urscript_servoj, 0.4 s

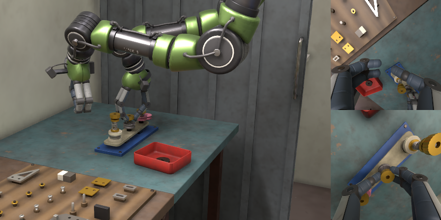R joints -23 29 51 -13 -106 -28, 564 -31 78, 11 14 -98, 63 75 18, 18, tips 0 -17 144, 12 17 146, -12 19 147. L joints 3 13 85 29 -71 131, 600 199 154, 0 0 -100, 73 -68 0, 19, tips 0 19 130, 12 -17 130, -12 -17 131. Torso joints 829. Base. Camera -100 1277 560, 37 -88 -30, -92 -39 2
servoj([-0.3986, 0.5051, 0.8817, -0.2339, -1.8467, -0.4893]) # right
rq_move(219) # right
set_thumb([0.000, -0.017, 0.144]) # right
set_index([0.012, 0.017, 0.146]) # right
set_middle([-0.012, 0.019, 0.147]) # right
servoj([0.0545, 0.2295, 1.4905, 0.5092, -1.2341, 2.2897]) # left
rq_move(218) # left
set_thumb([0.000, 0.019, 0.130]) # left
set_index([0.012, -0.017, 0.130]) # left
set_middle([-0.012, -0.017, 0.131]) # left
set_torso([0.829])
set_base([0.000, 0.000, 0.0000])

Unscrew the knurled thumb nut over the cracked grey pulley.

servoj([-0.4281, 0.4171, 1.0265, -0.5254, -1.4603, -1.5036]) # right
rq_move(249) # right
set_thumb([0.000, 0.022, 0.118]) # right
set_index([0.012, -0.018, 0.127]) # right
set_middle([-0.012, -0.019, 0.125]) # right
servoj([0.0552, 0.2302, 1.4894, 0.5098, -1.2341, 2.2890]) # left
rq_move(217) # left
set_middle([-0.012, -0.017, 0.130]) # left
set_base([0.000, 0.000, 0.0004])
